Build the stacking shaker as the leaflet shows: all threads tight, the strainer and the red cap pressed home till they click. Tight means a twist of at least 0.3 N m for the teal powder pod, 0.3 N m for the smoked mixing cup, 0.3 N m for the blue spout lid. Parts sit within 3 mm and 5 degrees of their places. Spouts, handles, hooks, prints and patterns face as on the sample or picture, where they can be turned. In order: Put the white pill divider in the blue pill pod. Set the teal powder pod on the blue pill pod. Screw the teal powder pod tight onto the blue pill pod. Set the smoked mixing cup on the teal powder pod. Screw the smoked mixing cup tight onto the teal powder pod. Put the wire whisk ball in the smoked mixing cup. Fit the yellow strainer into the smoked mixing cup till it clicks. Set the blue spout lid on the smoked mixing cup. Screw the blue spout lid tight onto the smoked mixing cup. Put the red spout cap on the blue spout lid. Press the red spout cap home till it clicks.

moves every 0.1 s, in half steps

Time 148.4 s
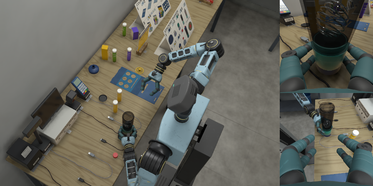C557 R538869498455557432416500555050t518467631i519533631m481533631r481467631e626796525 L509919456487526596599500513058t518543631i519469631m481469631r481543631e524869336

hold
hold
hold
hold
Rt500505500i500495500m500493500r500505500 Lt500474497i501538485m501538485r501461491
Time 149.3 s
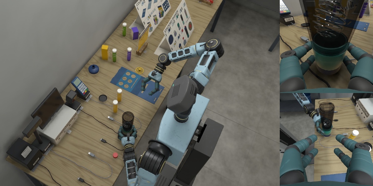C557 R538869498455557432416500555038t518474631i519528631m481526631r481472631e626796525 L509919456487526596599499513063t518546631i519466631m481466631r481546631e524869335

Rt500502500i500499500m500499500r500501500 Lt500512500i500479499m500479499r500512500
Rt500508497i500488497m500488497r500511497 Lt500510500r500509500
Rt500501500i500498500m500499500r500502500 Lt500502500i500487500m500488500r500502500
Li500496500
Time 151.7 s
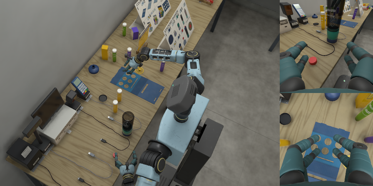C557 R508898563450586512524500597030t518477631i519523631m481523631r481477631e604829530 L508904406487526596599500513088t518552631i519448631m481448631r481553631e516833302

R617542601505582505500
R617536588503574503500
R597526567503558503500
R568518546502540501500
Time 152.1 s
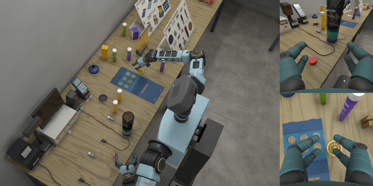C557 R526904579458584533562500579030t518477631i519523631m481523631r481477631e611825530 L508904406487526596599500513088t518552631i519448631m481448631r481553631e516833302

R540510524502522501500
hold
hold
R502498499
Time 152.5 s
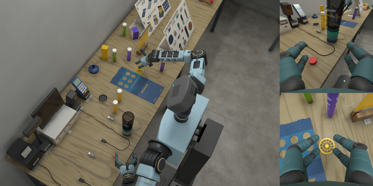C557 R530906582460584538569500572030t518477631i519523631m481523631r481477631e612825530 L508904406487526596599500513088t518552631i519448631m481448631r481553631e516833302

hold
hold
R500506500
R500518500
R497536503
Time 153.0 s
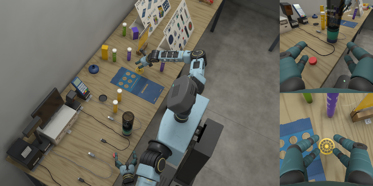C557 R530907583460584538569500572030t518477631i519523631m481523631r481477631e612825530 L508904406487526596599500513088t518552631i519448631m481448631r481553631e516833302

R495552505
R494560508
R495560505
R495552504
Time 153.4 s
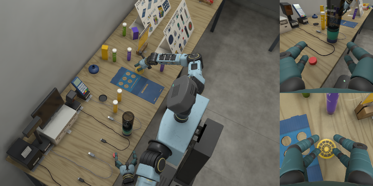C557 R529917584460584538569500572030t518477631i519523631m481523631r481477631e608832529 L508904406487526596599500513088t518552631i519448631m481448631r481553631e516833302

R497544503
R498530501e481516497
R500518500
hold
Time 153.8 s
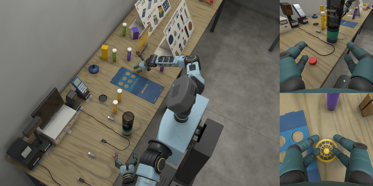C557 R528922585460584538569500572030t518477631i519523631m481523631r481477631e605835528 L508904406487526596599500513088t518552631i519448631m481448631r481553631e516833302

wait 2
Rt500502500i500499500m500499500r500501500
Rt500506500i500495500m500495500r500505500
hold
Rt500506500i500495500m500495500r500505500
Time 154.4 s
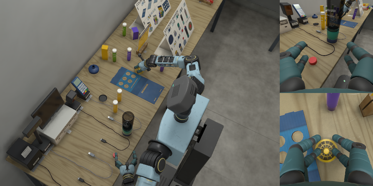C557 R528922585461584538569500572022t518482631i519520631m481520631r481480631e604835528 L508904406487526596599500513088t518552631i519448631m481448631r481553631e516833302

Rt500506500i500495500m500495500r500505500
Rt500506500i500495500m500495500r500505500
Rt500506500i500495500m500495500r500505500
Rt500506500i500495500m500495500r500505500
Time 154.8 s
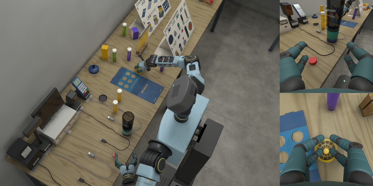C557 R528922585461584538569500572009t518489631i519514631m481515631r481485631e604835528 L508904406487526596599500513088t518552631i519448631m481448631r481553631e516833302

Rt500506500i500495500m500495500r500505500
Rt500505500i500495500m500499500r500500499
Ri500495500r500499500
R502500499i500495500
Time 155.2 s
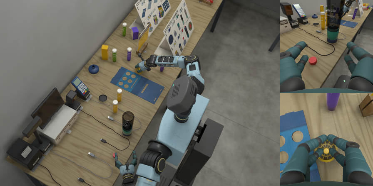C557 R528922585461584538569500572000t518495632i519509631m481513631r481485631e604835528 L508904406487526596599500513088t518552631i519448631m481448631r481553631e516833302

Rt500502499i500498499m500497499r500503499
Rt500506497i500494496m500492497r500507497
Rt500505498i500496497m500494498r500506498
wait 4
R502498499t500502498
R502498501
hold
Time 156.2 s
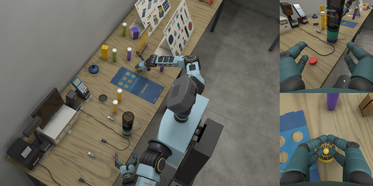C557 R529922585461584538569500572000t518496630i519509631m481512631r481486631e604835528 L508904406487526596599500513088t518552631i519448631m481448631r481553631e516833302

hold
hold
R501496498
R501482498
R499466496
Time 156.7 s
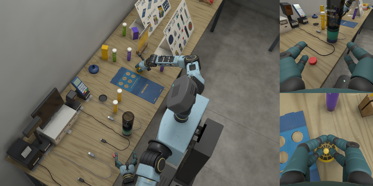C557 R529921585461584538569500572000t518496630i519509630m481512631r481486631e605835528 L508904406487526596599500513088t518552631i519448631m481448631r481553631e516833302

R490448486499488496500i500496498
R475436469498472492500
R455430448496450486500
R436428426495432483500i500497499
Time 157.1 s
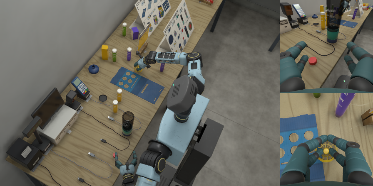C557 R524911580459586531557498582000t518496630i519509630m481512631r481486631e607830529 L508904406487526596599500513088t518552631i519448631m481448631r481553631e516833302

R427428408493422481500t500502499
R427426398493420481500
R434424387493426483500
R440420379494434487500
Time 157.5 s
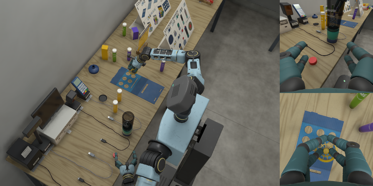C557 R513900564460591511518496598000t518496630i519509630m481512631r481486631e604828531 L508904406487526596599500513088t518552631i519448631m481448631r481553631e516833302

R448418371493442489500
R454418368494450493500
R460416362495456495500
R464416359495462497500
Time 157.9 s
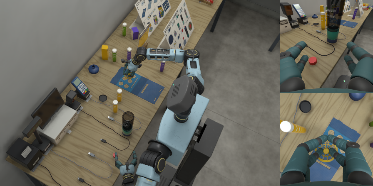C557 R506887543462593498491499600000t518496630i519509630m481512631r481486631e602827531 L508904406487526596599500513088t518552631i519448631m481448631r481553631e516833302

R471416355495464497500e479490506
R477418353494464500500
R487422352494462502500
R495426352493458504500
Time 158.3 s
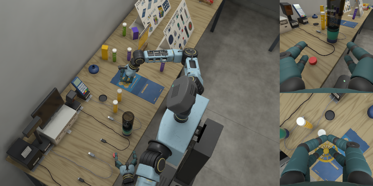C557 R502875519464593489472501596000t518496630i519509630m481512631r481486631e598825532 L508904406487526596599500513088t518552631i519448631m481448631r481553631e516833302

R508432353491450506500
R520438354492444508500
R539446355489434511500
R554454357487426514500
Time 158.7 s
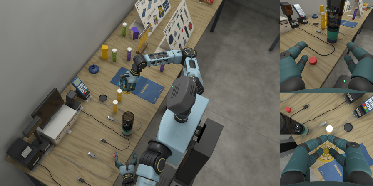C557 R505865496465590474444502583000t518496630i519509630m481512631r481486631e597825532 L508904406487526596599500513088t518552631i519448631m481448631r481553631e516833302

R566464362486422516500
R569470371486424516500
R560478399487436514500
R544484426491454511500
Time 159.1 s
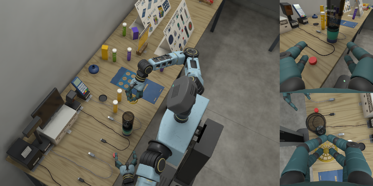C557 R515860477472585456416500555000t518496630i519509630m481512631r481486631e599825532 L508904406487526596599500513088t518552631i519448631m481448631r481553631e516833302

R526490458493472506500
hold
hold
hold
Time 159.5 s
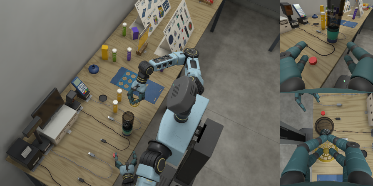C557 R517859473474584452412500547000t518496630i519509630m481512631r481486631e599825532 L508904406487526596599500513088t518552631i519448631m481448631r481553631e516833302

hold
R496500486502500499500
R490502472505500496500
R479504446509500495500
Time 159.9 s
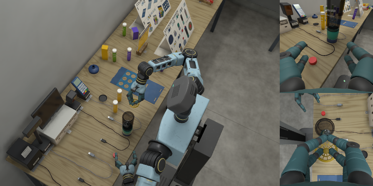C557 R516860471475585453412500547000t518496630i519509630m481512631r481486631e597826532 L508904406487526596599500513088t518552631i519448631m481448631r481553631e516833302

R470504427513500494500e399534486
R464504412515500494500
R465506410516500491500
R472514427513500494500
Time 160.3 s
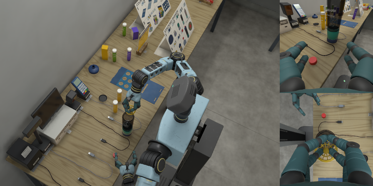C557 R511861458479589460412500547000t518496630i519509630m481512631r481486631e580832529 L508904406487526596599500513088t518552631i519448631m481448631r481553631e516833302

R482522449509500495500
R493528473
R501528489
R504522499
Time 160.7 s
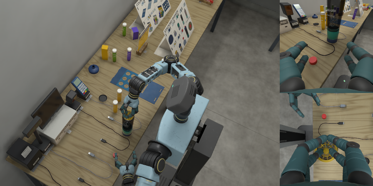C557 R509865453480591463412500547000t518496630i519509630m481512631r481486631e572835525 L508904405487526596599500513088t518552631i519448631m481448631r481553631e516833302

hold
hold
hold
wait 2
R502502499
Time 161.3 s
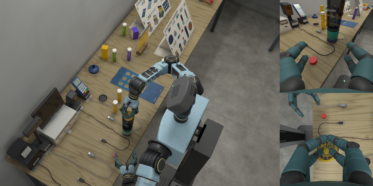C557 R509867453480591463412500547000t518496630i519509630m481512631r481486631e573836525 L508904405487526596599500513088t518552631i519448631m481448631r481553631e516833302

R502504499501502502500
R501508498
R501508496497502503500
R501508498491500505500
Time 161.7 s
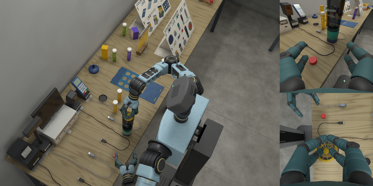C557 R509868453479590463412500548000t518496630i519509630m481512631r481486631e573836525 L508904406487526596599500513088t518552631i519448631m481448631r481553631e516833302

R502506501486500508500
R505508505482500509500
R506506507482500509500
R506506507486500508500
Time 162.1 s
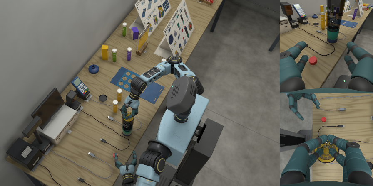C557 R509869453476586455412500548000t518496630i519509630m481512631r481486631e579837526 L508904406487526596599500513088t518552631i519448631m481448631r481553631e516833302

R505506505
R504506501
R502506499
R502504499
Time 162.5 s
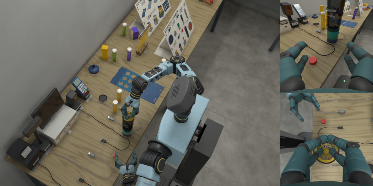C557 R509870453474584452412500548000t518496630i519509630m481512631r481486631e582837527 L508904406487526596599500513088t518552631i519448631m481448631r481553631e516833302

hold
hold
hold
hold
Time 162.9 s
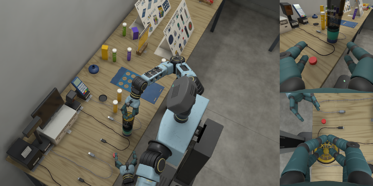C557 R509870453474584452412500548000t518496630i519509630m481512631r481486631e582837527 L508904406487526596599500513088t518552631i519448631m481448631r481553631e516833302

Rt500499500i500499499m500496499r500504499
Rt500492500i500505500m500501499r500500499
Rt500486501i500510501m500505500r500497500
Rt500487501i500510501m500506500r500496500
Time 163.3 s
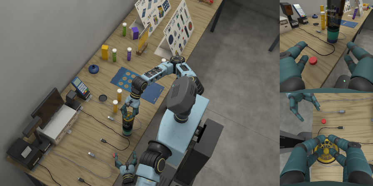C557 R509870453474584452412500548008t518488631i519513630m481514631r481485631e582837527 L508904406487526596599500513088t518552631i519448631m481448631r481553631e516833302

Rr500496501
Rt500498500i500503500m500505501r500496501
R502502499r500496501
R502506499
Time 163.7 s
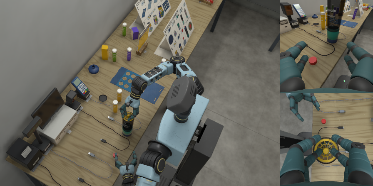C557 R509870453474584452412500548022t518481631i519519631m481518631r481483631e582837527 L508904406487526596599500513088t518552631i519448631m481448631r481553631e516833302

R502510499i500499500
R504512499m500503501r500496501
R504514499
R504518499
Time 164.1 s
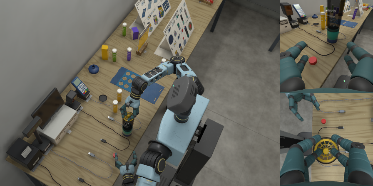C557 R509870453474584452412499548021t518481631i519518631m481518631r481483631e582838527 L508904405487526596599500513088t518552631i519448631m481448631r481553631e516833302

R502520499
R502524499
R500526500r500495502
R500530500
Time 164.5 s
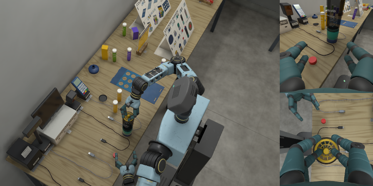C557 R509871453473584453412499548021t518481631i519518631m481519630r481483630e582838527 L509904405487525596599500513088t518552631i519448631m481448631r481553631e516833302

R500532500
R499500502499500498500m500502502r500494503
R499500502
Rr500493504
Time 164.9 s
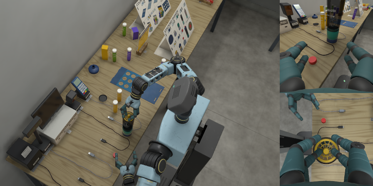C557 R509870453474584453412499548021t518481631i519518631m481518631r481483630e582838527 L508904405487525596599500513088t518552631i519448631m481448631r481553631e516833302

Rm500502502
hold
hold
Rr500495501
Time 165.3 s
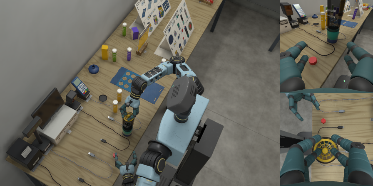C557 R509870454474584453412500548021t518481631i519518631m481518632r481481632e582838527 L508904406487526596599500513088t518552631i519448631m481448631r481553631e516833302

hold
R504496499
R504482499r500496501
R504466499
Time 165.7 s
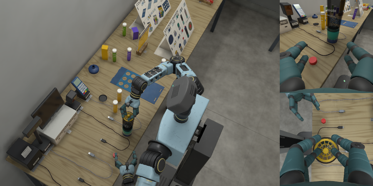C557 R509870454474584453412500548021t518481631i519518631m481519632r481478633e582837527 L508904406487526596599500513088t518552631i519448631m481448631r481553631e516833302

R504456499m500500499r500502499
R504462499m500499499r500504499
R502476501
Rr500502499
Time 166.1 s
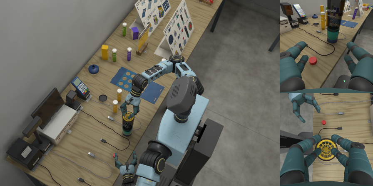C557 R509864453474584453412500548021t518481631i519518631m481519632r481481632e580836527 L508904405487526596599500513088t518552631i519448631m481448631r481553631e516833302

Rr500501499
hold
hold
R502488501500498500500t500494500i500507500m500507500r500493500
R502476506504492501500t500482500i500519500m500519500r500481500
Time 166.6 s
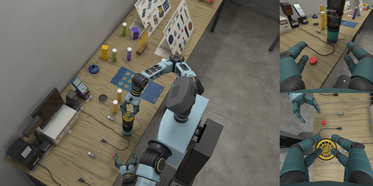C557 R509863454474584452412500548023t518480631i519519631m481520632r481480631e580835528 L508904406487526596599500513088t518552631i519448631m481448631r481553631e516833302

R496480524519476503500t500471500i500530500m500529500r500470500
R493488543535456505500t500472500i500529500m500529500r500471500
R489488559547438504500m500520499
R487478566551428503500
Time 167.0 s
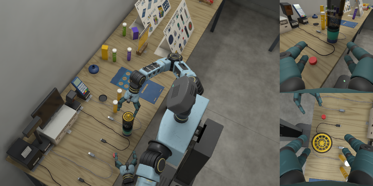C557 R508860459480590461405492529085t518449632i519550632m481550632r481450632e575832528 L508904406487526596599500513088t518552631i519448631m481448631r481553631e516833302

R485472568550424501500
R487474568549424499500
R488496563547428498500
R491522558543434497500
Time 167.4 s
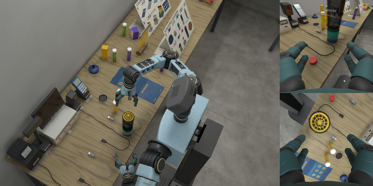C557 R506857470493598480402490486091t518446632i519553631m481554631r481446631e567826527 L508904406487526596599500513088t518552631i519448631m481448631r481553631e516833302

R493566550536444494500
R495596541528454495500
R496600530519466495500
R499580521514478496500
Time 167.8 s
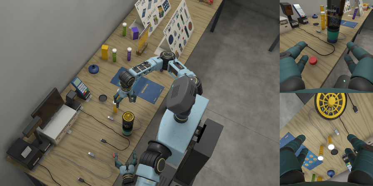C557 R504869478499600496409497458091t518446632i519554631m481554631r481446631e565828525 L508904405487526596599500513088t518552631i519448631m481448631r481553631e516833302

R501550510508488498500
hold
hold
hold
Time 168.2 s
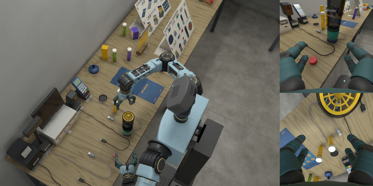C557 R504876479500600499412500453091t518446632i519554631m481554631r481446631e565830525 L508904405487526596599500513088t518552631i519448631m481448631r481553631e516833302

hold
hold
B505499500
B515497500
B526495500
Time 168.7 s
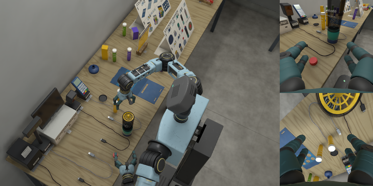C557 R503875480500600500412500453091t518446632i519554631m481554631r481446631e563830526 L507904406487525596599500513088t518552631i519448631m481448631r481553631e514833303

B536493500
B544491500
B552489500
B556488500
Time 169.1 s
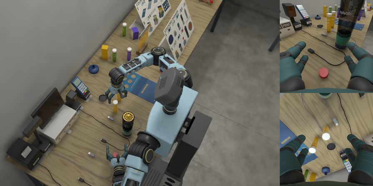C557 R489876492500600500412500453091t518446632i519554631m481554631r481446631e550830537 L493904418487525596599500513088t518552631i519448631m481448631r481553631e501833314

B558488500
B558488500
B557489500
B553490500
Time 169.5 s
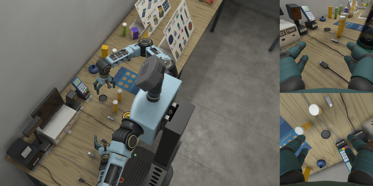C557 R470876508500600499412500453091t518446632i519554631m481554631r481446631e531830553 L474904434487526596599500513088t518552631i519448631m481448631r481553631e482833330

B547491500
B539492500
B529494500
B519496500
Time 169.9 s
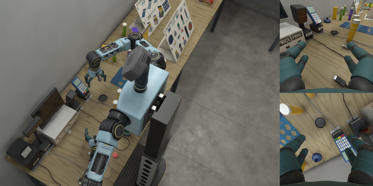C557 R456876519500600499412500453091t518446632i519554631m481554631r481446631e518830564 L461904445487526596599499513088t518552631i519448631m481448631r481553631e469833340

hold
hold
hold
hold
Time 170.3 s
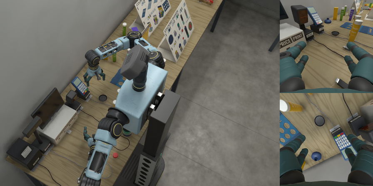C557 R456875519500600500412500453091t518446632i519554631m481554631r481446631e517830565 L460904445487525596599500513088t518552631i519448631m481448631r481553631e468833342

hold
hold
hold
hold
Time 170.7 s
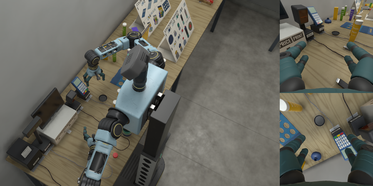C557 R455876520500600499412500453091t518446632i519554631m481554631r481446631e516830565 L459904446487526596599499513088t518552631i519448631m481448631r481553631e468833342

hold
R501490512
R498484530
R492476562
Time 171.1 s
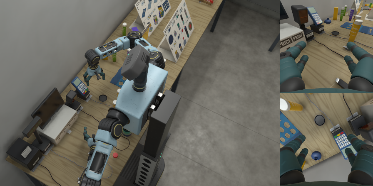C557 R455875521500600500412500453091t518446632i519554631m481554631r481446631e517829565 L460904446487526596599500513088t518552631i519448631m481448631r481553631e468833342

R487478590
R483496614
R481522629
R481550636
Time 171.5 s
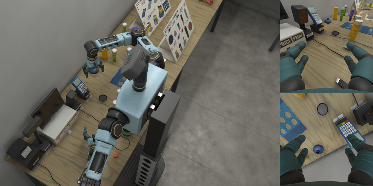C557 R453873537500600499412500453091t518446632i519554631m481554631r481446631e522827568 L460904446487526596599500513088t518552631i519448631m481448631r481553631e468833342

R481570636
R482584633502500501500
R483592629
R483602621
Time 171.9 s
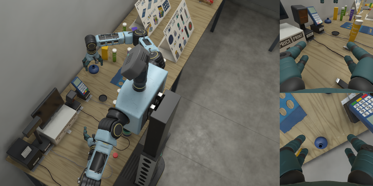C557 R449885558501600499412500453091t518446632i519554631m481554631r481446631e525828569 L460904446487526596599500513088t518552631i519448631m481448631r481553631e468833342

R485610612
R486618595
R490618579
R493600558
